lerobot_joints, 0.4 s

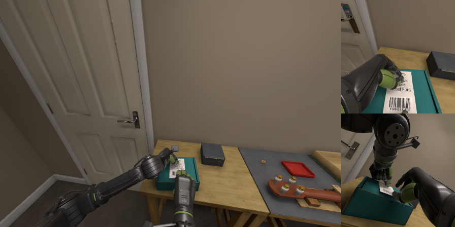R joints 36 17 -89 120 -54 -94 86, 418 25 968, 80 11 -59, 60 -6 80, 5, tips 15 32 125, 16 61 126, 6 44 74, -10 40 66, -22 40 59. L joints 39 30 -53 115 13 -74 102, 519 47 945, 28 -57 -77, -90 -44 -1, 0, tips 18 -38 123, 17 -53 124, 6 -44 70, -10 -40 62, -21 -39 56. Torso joints 452. Base. Camera 111 15 1449, 87 13 -48, 15 -99 0
{"right_j1.pos": 36.3, "right_j2.pos": 17.5, "right_j3.pos": -89.1, "right_j4.pos": 119.9, "right_j5.pos": -53.9, "right_j6.pos": -93.8, "right_j7.pos": 86.0, "right_grip.pos": 6, "right_thumb_x.pos": 15.3, "right_thumb_y.pos": 32.3, "right_thumb_z.pos": 124.9, "right_index_x.pos": 15.7, "right_index_y.pos": 61.3, "right_index_z.pos": 125.5, "right_middle_x.pos": 6.4, "right_middle_y.pos": 43.8, "right_middle_z.pos": 74.3, "right_ring_x.pos": -9.7, "right_ring_y.pos": 40.3, "right_ring_z.pos": 65.6, "right_little_x.pos": -21.6, "right_little_y.pos": 39.5, "right_little_z.pos": 59.5, "left_j1.pos": 38.8, "left_j2.pos": 30.0, "left_j3.pos": -53.3, "left_j4.pos": 115.2, "left_j5.pos": 12.7, "left_j6.pos": -74.5, "left_j7.pos": 101.6, "left_grip.pos": 0, "left_thumb_x.pos": 17.8, "left_thumb_y.pos": -38.4, "left_thumb_z.pos": 123.1, "left_index_x.pos": 17.0, "left_index_y.pos": -53.4, "left_index_z.pos": 123.6, "left_middle_x.pos": 6.5, "left_middle_y.pos": -43.9, "left_middle_z.pos": 70.1, "left_ring_x.pos": -9.5, "left_ring_y.pos": -40.1, "left_ring_z.pos": 61.9, "left_little_x.pos": -20.7, "left_little_y.pos": -39.1, "left_little_z.pos": 56.0, "t1.pos": 451.9, "forward.pos": 0.0, "left.pos": 0.0, "turn_left.pos": 0.0}

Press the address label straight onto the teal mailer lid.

{"right_j1.pos": 36.2, "right_j2.pos": 31.9, "right_j3.pos": -91.1, "right_j4.pos": 130.0, "right_j5.pos": -57.8, "right_j6.pos": -88.2, "right_j7.pos": 90.7, "right_grip.pos": 5, "right_thumb_x.pos": 15.2, "right_thumb_y.pos": 32.5, "right_thumb_z.pos": 124.9, "right_index_x.pos": 15.4, "right_index_y.pos": 61.9, "right_index_z.pos": 125.6, "right_middle_x.pos": 6.4, "right_middle_y.pos": 43.9, "right_middle_z.pos": 74.5, "right_ring_x.pos": -9.7, "right_ring_y.pos": 40.3, "right_ring_z.pos": 65.7, "right_little_x.pos": -21.6, "right_little_y.pos": 39.6, "right_little_z.pos": 59.3, "left_j1.pos": 39.1, "left_j2.pos": 29.6, "left_j3.pos": -52.9, "left_j4.pos": 119.0, "left_j5.pos": 13.0, "left_j6.pos": -79.5, "left_j7.pos": 102.1, "left_grip.pos": 4, "left_thumb_x.pos": 14.9, "left_thumb_y.pos": -33.1, "left_thumb_z.pos": 124.6, "left_index_x.pos": 15.6, "left_index_y.pos": -60.5, "left_index_z.pos": 125.6, "left_middle_x.pos": 6.5, "left_middle_y.pos": -43.9, "left_middle_z.pos": 71.7, "left_ring_x.pos": -9.5, "left_ring_y.pos": -40.1, "left_ring_z.pos": 63.4, "left_little_x.pos": -20.7, "left_little_y.pos": -39.1, "left_little_z.pos": 57.9, "t1.pos": 451.8, "forward.pos": 0.0, "left.pos": 0.2, "turn_left.pos": 0.0}
